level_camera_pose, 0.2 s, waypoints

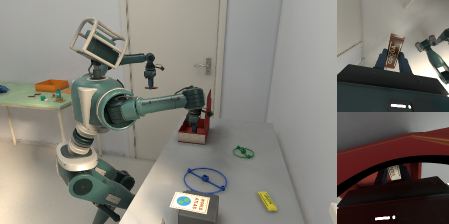R 138 581 1246, 0 100 0, -25 0 -97, 31. L -127 440 1749, 1 100 0, -23 0 -97, 32. Base. Camera 611, 0 34 94, 100 1 0
R534645561500600500475500403031 L468610687501600500477500403032 B500500500

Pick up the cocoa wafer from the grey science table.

R534648561500600500475500403042 L468610687501600500477500403030
